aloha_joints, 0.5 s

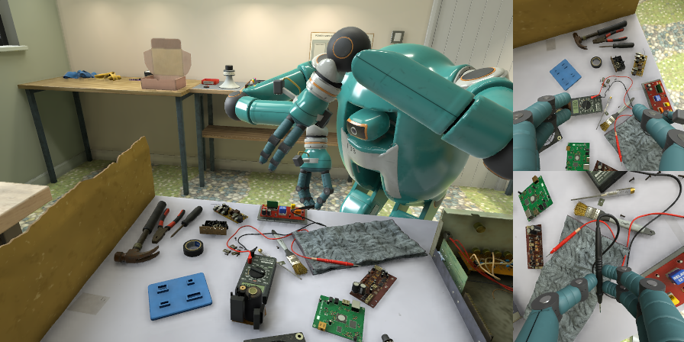R joints 88 41 -69 130 -124 83 7, 369 23 102, 21 30 -93, 16 -95 -27, 4, tips 0 -10 145, 12 12 146, -12 11 147. L joints 94 54 -41 108 -98 87 -82, 541 57 291, 29 -39 -88, -87 -48 -7, 79, tips 0 53 146, 12 -43 147, -12 -43 147. Torso joints 400. Base. Camera 939 509 525, -55 -72 -41, -80 60 2
[1.642, 0.947, -0.709, 1.880, -1.718, 1.525, -1.427, 0.62, 0.000, 0.053, 0.146, 0.012, -0.043, 0.147, -0.012, -0.043, 0.147, 1.529, 0.722, -1.213, 2.269, -2.157, 1.446, 0.131, 0.03, 0.000, -0.010, 0.145, 0.012, 0.012, 0.146, -0.012, 0.011, 0.147, 0.400, 0.000, 0.000, 0.000]

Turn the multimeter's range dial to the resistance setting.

[1.658, 0.754, -0.954, 1.517, -1.812, 1.585, -1.667, 0.34, 0.000, 0.036, 0.146, 0.012, -0.021, 0.147, -0.012, -0.021, 0.147, 1.345, 1.298, -1.205, 2.369, -2.182, 0.915, -0.527, 0.00, 0.000, 0.005, 0.137, 0.012, 0.000, 0.142, -0.012, -0.001, 0.142, 0.399, 0.000, 0.000, 0.000]
